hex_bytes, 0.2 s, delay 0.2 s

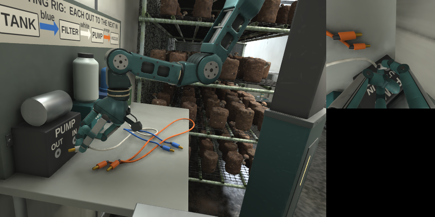R -183 266 482, -50 78 -37, -66 -62 -42, 22, tips 0 30 106, 10 6 154, -14 8 155. Base. Camera 333, 3 28 96, 100 -9 0

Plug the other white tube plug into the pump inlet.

7967D27B680D6D7950F36800800800800800800800800800800800800
